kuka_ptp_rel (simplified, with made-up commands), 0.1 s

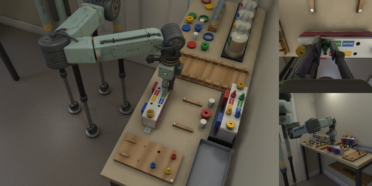R joints 64 100 -81 123 103 -92 34, 621 -9 91, 0 0 -100, 44 -90 0, 21. Torso joints 593. Base. Camera 1058 -512 889, -48 40 -78, 65 76 -1

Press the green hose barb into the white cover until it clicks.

PTP_REL {A1 -0.02, A2 -0.08, A3 -0.06, A4 0.01, A5 -0.10, A6 0.00, A7 0.01}
GRIP(26.8)
